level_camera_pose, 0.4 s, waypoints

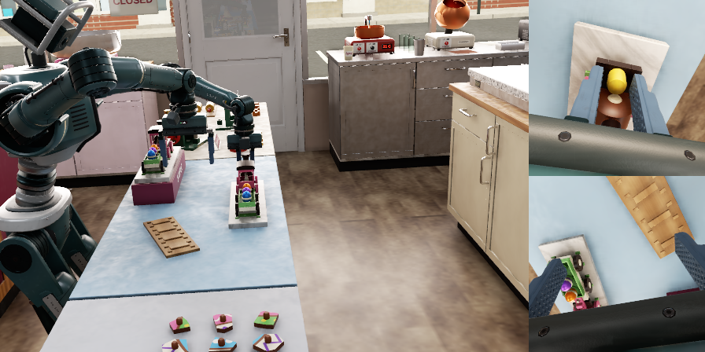R -222 447 1474, 0 100 0, -100 0 -4, 110. L -91 597 1848, -1 100 0, 100 1 3, 28. Base. Camera 1508, -2 32 95, 100 5 0
R444612619500600500400500496110 L477649712499600500600501503028 B500500500

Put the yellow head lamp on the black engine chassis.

L477644712500600500600500503028
